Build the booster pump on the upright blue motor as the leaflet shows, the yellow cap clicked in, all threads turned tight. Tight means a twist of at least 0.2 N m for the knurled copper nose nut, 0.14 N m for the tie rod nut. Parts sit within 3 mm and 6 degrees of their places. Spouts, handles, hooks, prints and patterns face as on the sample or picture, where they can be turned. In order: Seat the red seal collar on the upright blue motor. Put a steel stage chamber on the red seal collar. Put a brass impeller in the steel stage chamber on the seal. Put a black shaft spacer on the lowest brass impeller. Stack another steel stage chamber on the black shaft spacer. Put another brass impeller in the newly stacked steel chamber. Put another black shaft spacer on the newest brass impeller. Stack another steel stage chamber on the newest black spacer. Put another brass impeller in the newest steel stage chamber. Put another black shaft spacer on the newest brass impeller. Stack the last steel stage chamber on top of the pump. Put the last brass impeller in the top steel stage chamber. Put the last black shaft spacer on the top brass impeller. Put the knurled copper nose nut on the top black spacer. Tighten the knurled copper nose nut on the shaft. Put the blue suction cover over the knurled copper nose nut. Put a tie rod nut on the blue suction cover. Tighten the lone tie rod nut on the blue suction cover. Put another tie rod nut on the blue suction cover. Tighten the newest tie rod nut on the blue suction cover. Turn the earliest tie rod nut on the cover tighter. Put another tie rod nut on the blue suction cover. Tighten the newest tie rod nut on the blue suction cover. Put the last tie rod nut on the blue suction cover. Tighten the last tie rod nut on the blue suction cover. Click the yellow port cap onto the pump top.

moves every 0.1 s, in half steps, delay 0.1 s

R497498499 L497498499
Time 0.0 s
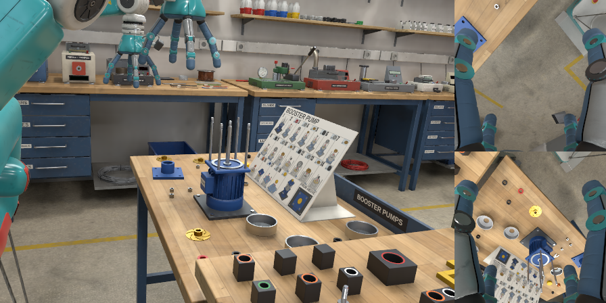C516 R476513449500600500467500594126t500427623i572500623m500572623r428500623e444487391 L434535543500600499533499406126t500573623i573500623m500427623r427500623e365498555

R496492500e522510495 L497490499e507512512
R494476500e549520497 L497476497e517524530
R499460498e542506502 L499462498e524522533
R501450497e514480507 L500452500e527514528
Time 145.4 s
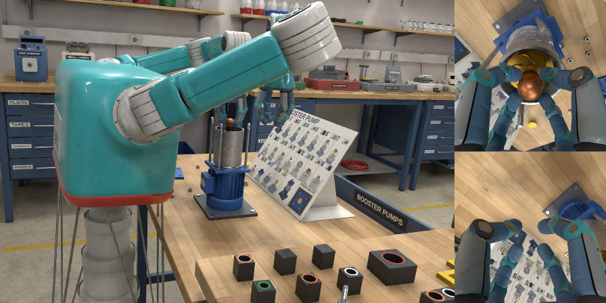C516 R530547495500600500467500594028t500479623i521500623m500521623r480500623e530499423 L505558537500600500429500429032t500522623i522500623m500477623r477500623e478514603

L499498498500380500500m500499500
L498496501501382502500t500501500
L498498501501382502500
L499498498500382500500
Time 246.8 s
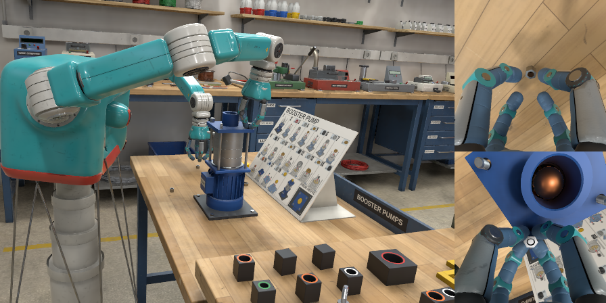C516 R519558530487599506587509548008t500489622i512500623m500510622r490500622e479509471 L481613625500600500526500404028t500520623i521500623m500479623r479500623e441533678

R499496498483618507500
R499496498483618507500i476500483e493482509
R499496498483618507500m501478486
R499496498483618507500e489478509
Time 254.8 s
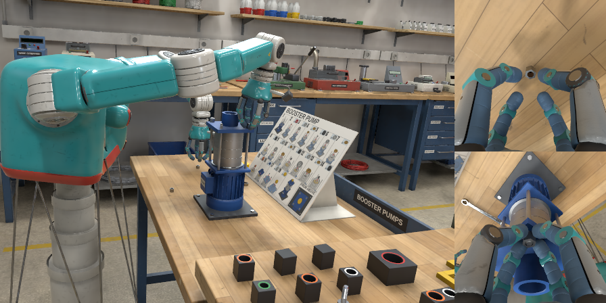C516 R519558529486599506405488472012t500488624i512500624m500513624r486500623e483520470 L481613625500600500526500404028t500520623i521500623m500479623r479500623e441533678

Rt500512493i481500488m500480489r518500489
Rt500513492i479500487m500479488r518500488
R498498501500506500500t500515491i476500485m500479487r520500486
R500498500494546502500t500516490i474500483m500477485r522500485
R499498498487590505500t500517489i473500481m500476484r523500484e497488497
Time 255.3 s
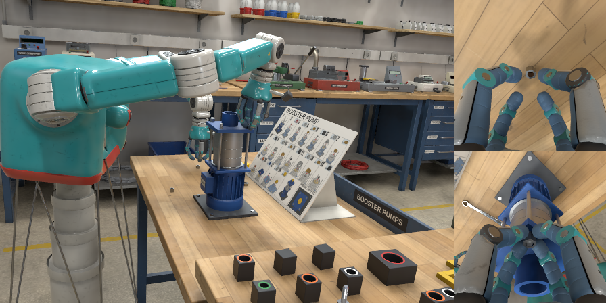C516 R519558529486599506402487485010t500489622i513500623m500512623r488500622e483520470 L481613625500600500526500404028t500520623i521500623m500479623r479500623e441533678

R496498500484612509500t500516490i473500482
R493496499484620509500m500472482
R487496501485620511500e497488497
R486496508485620511500t500506497m500467480r519500487e496484502
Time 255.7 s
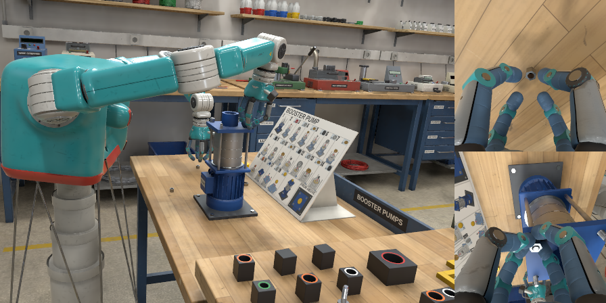C516 R520558528486599506419485557007t500497618i507500621m500517625r491500621e482518470 L481613625500600500526500404028t500520623i521500623m500479623r479500623e441533678

R492496507484620509500t500507496i481500487e497486503
R495496509483618507500t500507495e495486504
R497498510483618507500t500508494m500470481e496486506
R499498509483618507500e496486506
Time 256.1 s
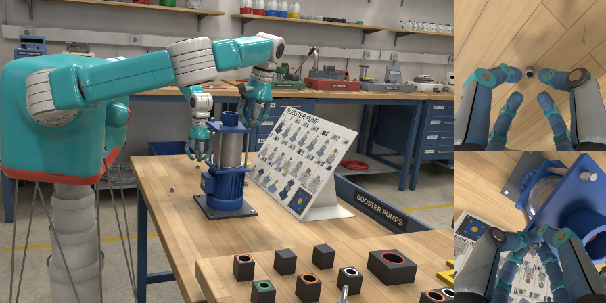C516 R519558528486599506505494600007t500496619i507500622m500517624r491500621e481514469 L481613625500600500526500404028t500520623i521500623m500479623r479500623e441533678

R503498507483620507500e496488506
R506498508483620507500e495484509
R507500506483620507500t500510493i480499485m499472483r520499487e495484509
R510500503483620507500e495484509
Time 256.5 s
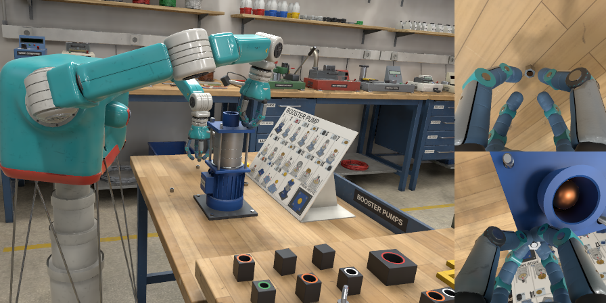C516 R517557529486599506579508560008t500495619i508500622m500516624r491500621e480510470 L481613625500600500526500404028t500520623i521500623m500479623r479500623e441533678

R512500502483620507500t500511492i480499485m499473484r520499486e494482511
R513500499483620507500i480498485m499473485r520498486e494482511
R513500495481622508500i480498485m499474485r520498486e495488509
R512500493481622508500i480498485m499474485r520498486e494486507
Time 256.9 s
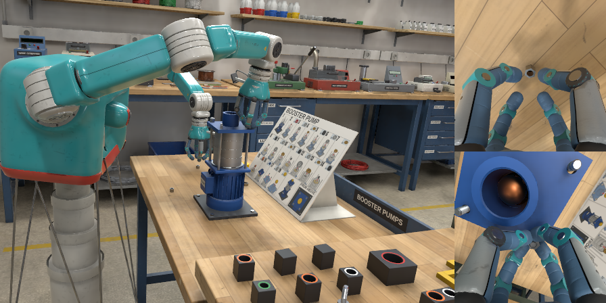C516 R517557530486599507598515487008t500495619i508500622m500516624r490500621e479507471 L480613625500600500526500404028t500520623i521500623m500479623r479500623e441533678

R511500491483620507500t500512491i480498485m499474485r520498486e492480507
R511500489483614507500t500510493i483498489m499479489r517498489
R510500487488576507500t500504498i493499497m500491497r507499497
R507498486495526504500t500499500i501500500m500501500r499500500
